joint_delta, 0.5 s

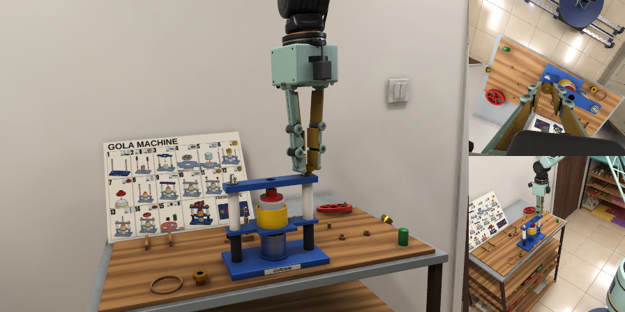R joints 14 35 103 0 43 159, 764 -188 1117, 0 0 -100, -12 99 0, 30. Torso joints 234. Base. Camera 144 268 1270, 90 -41 -18, -42 -90 -6

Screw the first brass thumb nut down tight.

R500500500500500497510 B500500500
